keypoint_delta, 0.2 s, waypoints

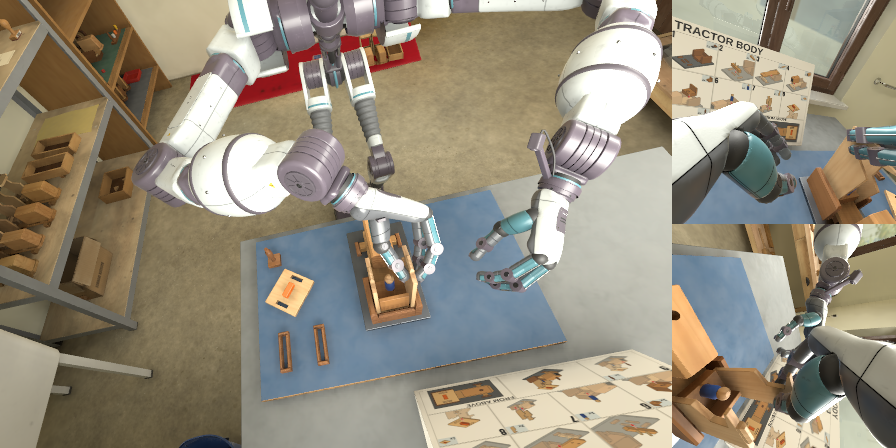R 38 567 246, 15 74 -65, 96 4 28, 3, tips 22 42 153, 30 67 154, 5 64 154. L 173 622 269, -76 64 -12, -16 0 99, 23, tips 21 -36 153, 30 -80 155, 6 -80 155. Base. Camera 771, -14 84 52, 99 17 0

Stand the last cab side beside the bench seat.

R499509503506498499497498497t498509498i500496499m501495498 L500500500500499496499499505t500500500i500501500m500500500 B500500500
